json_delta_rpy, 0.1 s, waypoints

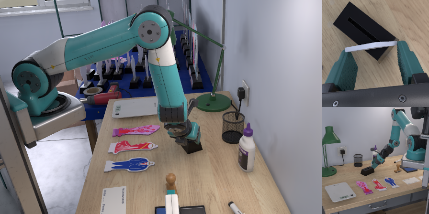R 604 -320 70, 59 24 -77, 38 -92 0, 59. Camera -86 -912 686, 61 64 -47, 69 -72 -7

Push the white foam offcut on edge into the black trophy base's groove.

{"arm": {"position": {"x": 0.0, "y": -0.5, "z": -7.8}, "rotation": {"roll": -0.1, "pitch": 0.1, "yaw": 0.2}, "grip": 0.59}}
